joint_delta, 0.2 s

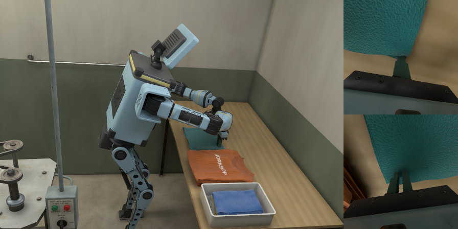R joints 96 21 -100 77 81 -73 58, 531 -105 819, -1 1 -100, -1 100 1, 10. L joints 76 14 -62 66 53 -91 41, 569 115 815, 1 -2 -100, 3 100 -2, 0. Torso joints 462. Base. Camera -276 -1764 1981, 23 85 -47, 97 -21 11

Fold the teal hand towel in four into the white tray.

R499508499504499498498501 L500500499498499501499501 B500500500
